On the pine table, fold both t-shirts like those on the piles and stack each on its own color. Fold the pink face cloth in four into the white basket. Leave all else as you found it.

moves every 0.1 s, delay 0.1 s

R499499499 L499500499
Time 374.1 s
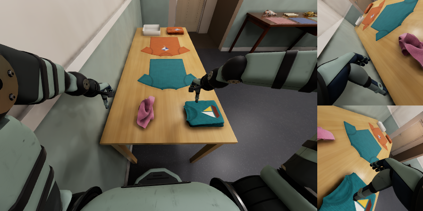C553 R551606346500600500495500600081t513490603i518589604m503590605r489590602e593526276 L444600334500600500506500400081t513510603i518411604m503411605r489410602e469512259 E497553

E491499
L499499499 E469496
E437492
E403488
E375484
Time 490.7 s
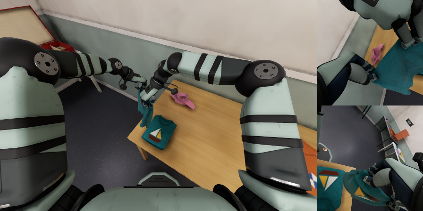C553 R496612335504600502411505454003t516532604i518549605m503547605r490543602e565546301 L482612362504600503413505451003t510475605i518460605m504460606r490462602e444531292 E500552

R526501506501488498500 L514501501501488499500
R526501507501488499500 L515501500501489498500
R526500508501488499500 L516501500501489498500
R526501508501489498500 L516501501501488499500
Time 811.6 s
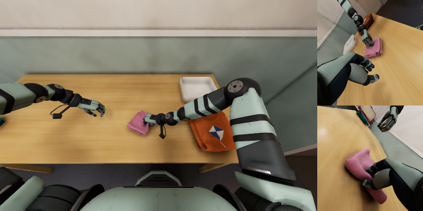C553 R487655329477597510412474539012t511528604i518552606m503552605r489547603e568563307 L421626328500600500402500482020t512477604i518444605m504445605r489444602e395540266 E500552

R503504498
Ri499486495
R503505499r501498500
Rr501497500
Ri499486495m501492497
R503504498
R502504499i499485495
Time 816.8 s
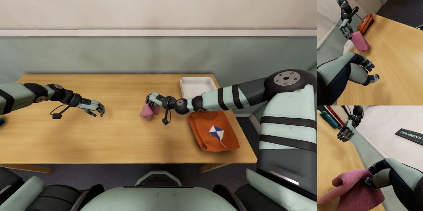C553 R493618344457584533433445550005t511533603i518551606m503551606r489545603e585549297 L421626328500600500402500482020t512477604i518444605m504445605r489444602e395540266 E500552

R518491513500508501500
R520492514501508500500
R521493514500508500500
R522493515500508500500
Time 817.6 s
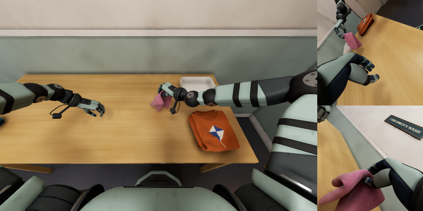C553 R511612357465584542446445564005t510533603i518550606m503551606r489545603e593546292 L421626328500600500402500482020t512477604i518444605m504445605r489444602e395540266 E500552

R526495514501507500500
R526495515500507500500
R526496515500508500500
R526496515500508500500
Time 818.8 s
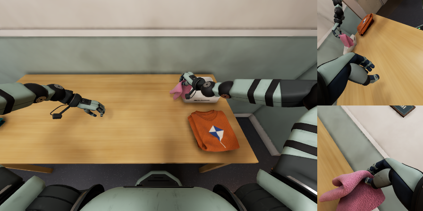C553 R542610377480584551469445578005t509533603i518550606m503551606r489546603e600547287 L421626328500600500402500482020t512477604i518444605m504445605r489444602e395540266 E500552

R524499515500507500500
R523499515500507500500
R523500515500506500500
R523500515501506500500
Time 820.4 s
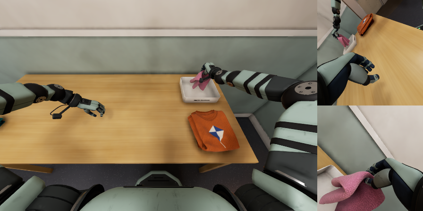C553 R580612403500584555499445584005t508532603i518549606m503551606r489545603e597555293 L421626328500600500402500482020t512477604i518444605m504445605r489444602e395540266 E500552

R506499502501501500500
hold
hold
R500499499
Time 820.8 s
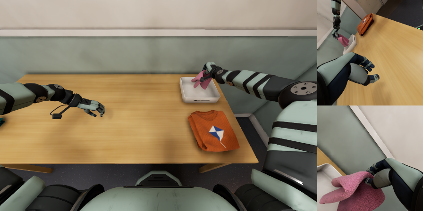C553 R581612404500583555499445583005t508532603i518549606m503551606r489545603e597555293 L421626328500600500402500482020t512477604i518444605m504445605r489444602e395540266 E500552

hold
hold
hold
hold
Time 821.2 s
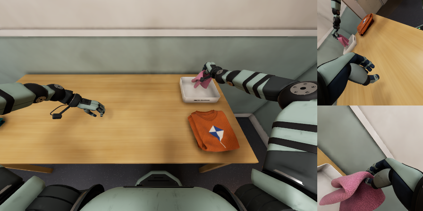C553 R581612404500583555499445583005t508532603i518549606m503551606r489545603e597555293 L421626328500600500402500482020t512477604i518444605m504445605r489444602e395540266 E500552

hold
hold
R501499501
R501499504
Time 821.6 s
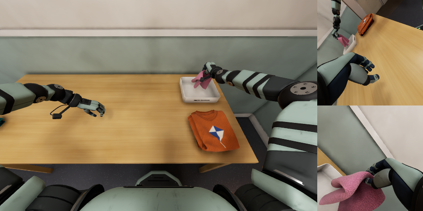C553 R581611404500583555499445583005t508532603i518549606m503551606r489545603e596555294 L421626328500600500402500482020t512477604i518444605m504445605r489444602e395540266 E500552

R501500508502500501500
R502501512503501501500
R502503514503501500500
R501503514504500500500
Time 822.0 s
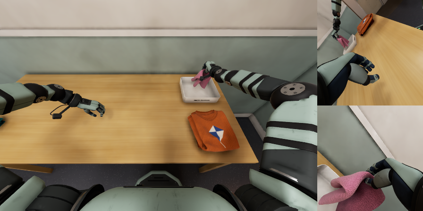C553 R582612410500582557500443582005t508532603i518549606m503551606r489545603e593559297 L421626328500600500402500482020t512477604i518444605m504445605r489444602e395540266 E500552

R502505513504500500500
R502505513504500500500
R501506512503500500500
R500506511503500500500
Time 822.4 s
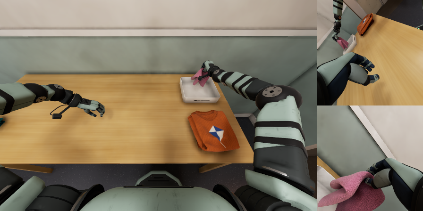C553 R582615416500579561500439579005t508533603i518549606m503551606r489545603e589566300 L421626328500600500402500482020t512477604i518444605m504445605r489444602e395540265 E500552

R501508510504501501500
R501509509504501501500
R501510508504500500500
R500510507503500500500
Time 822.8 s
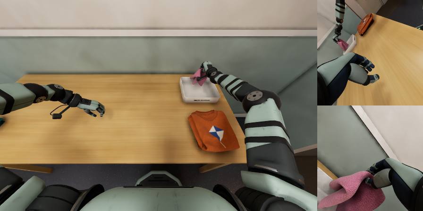C553 R583619420500576565500435576005t508533603i518549606m503551606r489545603e585574303 L421626328500600500402500482020t512477604i518444605m504445605r489444602e395540265 E500552

R500508504503500500500
R500505501
R500502499
hold
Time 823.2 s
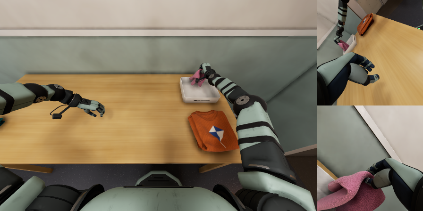C553 R582621422500574567500433574005t508533603i518549606m503551606r489545603e583579305 L421626328500600500402500482020t512477604i518444605m504445605r489444602e395540265 E500552

R500499498
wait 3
R500500497
R500500495
R501501493
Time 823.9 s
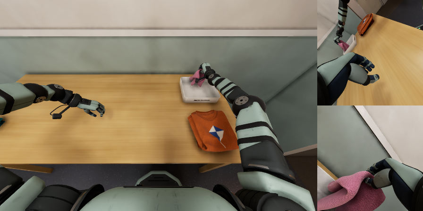C553 R582622422500575567500433575005t508533603i518549606m503551606r489545603e583579304 L421626328500600500402500482020t512477604i518444605m504445605r489444602e395540265 E500552

R501502491
R501504490499500500500
R501504490
R501504490
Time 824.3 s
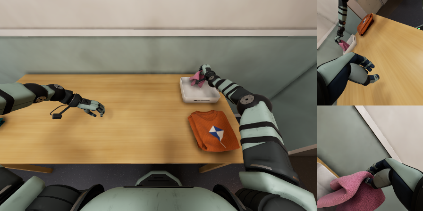C553 R582624419500575566500434575005t508533603i518549606m503551606r489545603e586576303 L421626328500600500402500482020t512477604i518444605m504445605r489444602e395540265 E500552

R501503490
R500504490499500500500e507500497
R500504490498500500500
R501503490498500500500
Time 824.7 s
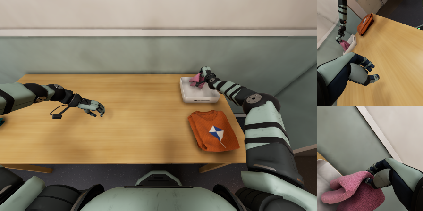C553 R583626415500576565500435576005t508533603i518549606m503551606r489545603e590574301 L421626328500600500402500482020t512477604i518444605m504445605r489444602e395540265 E500552

R500502490498500500500
R500504489498501500500
R500503490498500500500
R501503490498500500500
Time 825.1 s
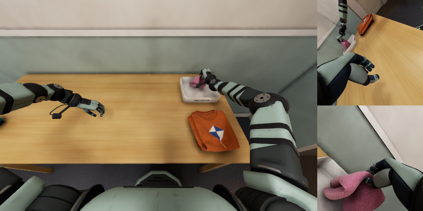C553 R582627412500578563500437578005t508533603i518549606m503551606r489545603e592572300 L421626328500600500402500482020t512477604i518444605m504445605r489444602e395540265 E500552

R501504490498500500500
R500504491498500500500
R500504491498500500500
R500505491497500500500
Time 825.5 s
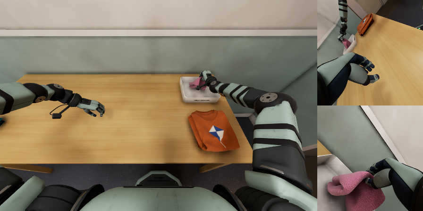C553 R582629408500580560500440580005t508533603i518549606m503551606r489545603e594570299 L421626328500600500402500482020t512477604i518444605m504445605r489444602e395540265 E500552

R501506492496500500500
R501505492496500500500
R500506492497500500500
R500506493497500500500
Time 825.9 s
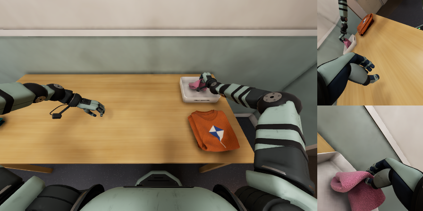C553 R583632405500583556500444583005t508532603i518549605m503551606r489545603e595569298 L421626328500600500402500482020t512477604i518444605m504445605r489444602e395540265 E500552

R500506494497501500500
R500504495
R500502496499500501500
R501501497
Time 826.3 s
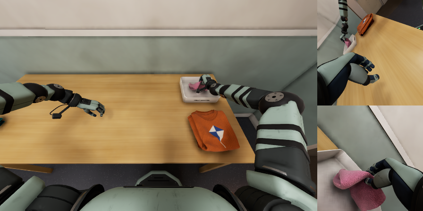C553 R583634403500584553500447584005t508532603i518549605m503551606r489545603e596568298 L421626328500600500402500482020t512477604i518444605m504445605r489444602e395540265 E500552

hold
hold
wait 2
R500500498499500500500
R500501497498500500500
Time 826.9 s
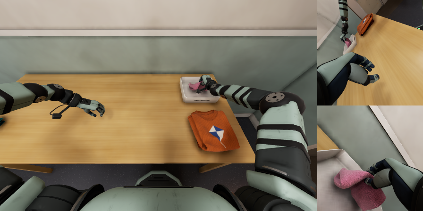C553 R583635403500585553500447585005t508532603i518549605m503551606r489545603e596569298 L421626328500600500402500482020t512477604i518444605m504445605r489444602e395540265 E500552

R500502495497500500500
R500503495497500500500
R500503495497500500500
R500503495497500500500
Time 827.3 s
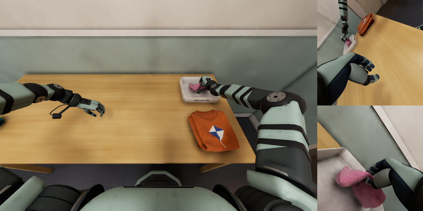C553 R582636401500587549500451587005t508532603i518549605m503551606r489545603e596568297 L421626328500600500402500482020t512477604i518444605m504445605r489444602e395540265 E500552

R500504495496500500500
R500504495496500500500
R500503496497500500500
R500503495497500500500
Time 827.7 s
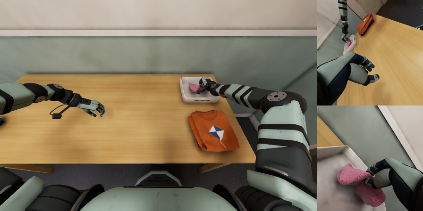C553 R582638399500590544500456590005t508532603i518549605m503551606r489545603e596567297 L421626328500600500402500482020t512477604i518444605m504445605r489444602e395540265 E500552

R500503495497500500500
R500503496496500500500
R501504496496501500500
R500504496496500500500
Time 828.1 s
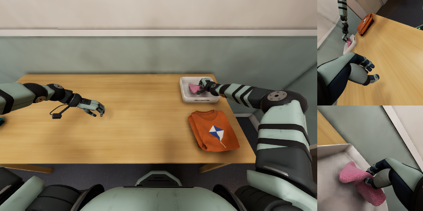C553 R583640398500592539500461592005t508532603i518548605m503551606r489545603e595567298 L421626328500600500402500482020t512477604i518444605m504445605r489444602e395540265 E500552

R500504496496500499500
R500504496496500499500
R500504496495500500500
R501504496495500500500
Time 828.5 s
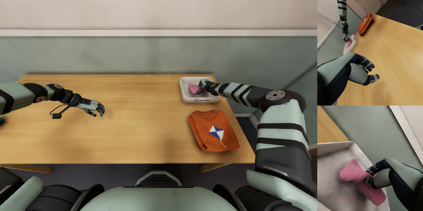C553 R582642397501594534500466594005t508532604i518548605m503551606r489545603e594566298 L421626328500600500402500482020t512477604i518444605m504445605r489444602e395540265 E500552

R501504497495500500500
R500504496495500500500
R500504496495500500500
R500504497495500500500
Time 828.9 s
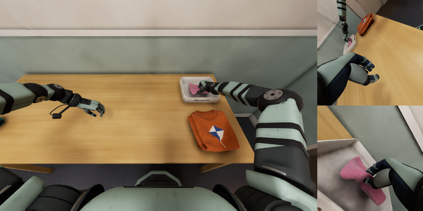C553 R583644395501596527500473596005t508532604i518548605m503550605r489545603e593566299 L421626328500600500402500482020t512477604i518444605m504445605r489444602e395540265 E500552

R500505497495500500500
R500504497495501500500t506520492
R501504497495501500500
R500505498495500500500
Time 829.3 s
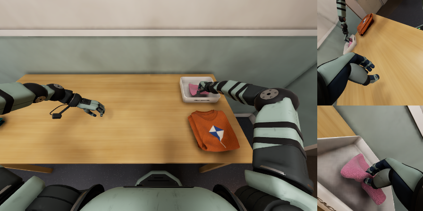C553 R583647394501598519500481598005t508531604i518548605m503550605r489545603e591567300 L421626328500600500402500482020t512477604i518444605m504445605r489444602e395540265 E500552

R501505498496500500500
R500505498496500500500
R501505498495500500500
R500505499495500500500
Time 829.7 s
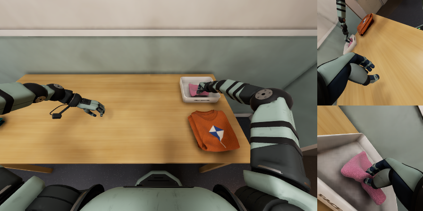C553 R583649394501599514500486599005t509531604i518548605m503550605r489544603e589568301 L421626328500600500402500482020t512477604i518444605m504445605r489444602e395540265 E500552

R500504499496500500500m500492497
R500504499497500500500
R500503498497500500500
hold
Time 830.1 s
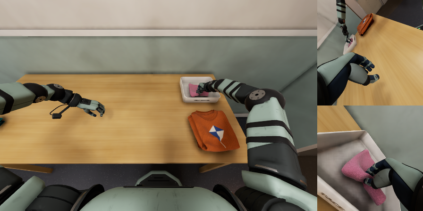C553 R582651394500600508500492600005t508531604i518547605m503549605r489544603e587570303 L421626328500600500402500482020t512477604i518444605m504445605r489444602e395540265 E500552

Rm501493497
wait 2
Rt506519492i499490496m501494497r501500500
Rt505507497i499499499m500501499r500507500
R501500499t504492500i499510500m500509500r500513500
